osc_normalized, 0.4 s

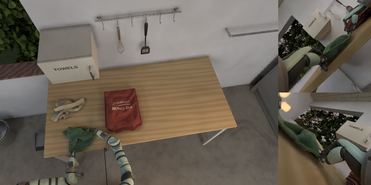R 605 -87 826, 51 54 -67, 47 49 74, 0, tips 13 32 105, 19 43 106, 4 32 101. L 459 85 809, 70 0 -71, -71 0 -70, 0, tips 19 -57 98, 17 -66 105, 5 -28 99. Base. Camera 122 -360 2335, 46 -7 -89, -16 -99 0

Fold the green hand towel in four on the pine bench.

[-0.068, 0.041, 0.314, -0.117, 0.069, -0.188, 1.00, 0.000, 0.000, 0.000, 0.000, 0.000, 0.000, 0.000, 0.000, 0.000, -0.008, 0.039, 0.245, -0.003, 0.110, -0.001, 1.00, 0.000, 0.000, 0.000, 0.000, 0.000, 0.000, 0.000, 0.000, 0.000, 0.000, 0.000, 0.000]
